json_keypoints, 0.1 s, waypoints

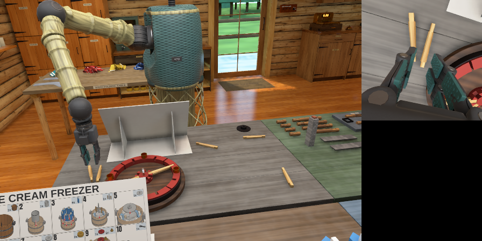R 746 -429 99, 0 0 -100, 1 100 0, 30. Base. Camera 1705 -115 696, -90 7 -43, 10 99 -5
{"arm": {"points": [746.0, -429.6, 219.3, 746.2, -454.2, 99.2, 746.6, -404.0, 99.4]}, "base": [0.0, 0.0, 0.000]}

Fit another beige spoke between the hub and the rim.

{"arm": {"points": [724.5, -457.5, 175.2, 731.3, -481.1, 55.2, 717.5, -433.5, 55.3]}}
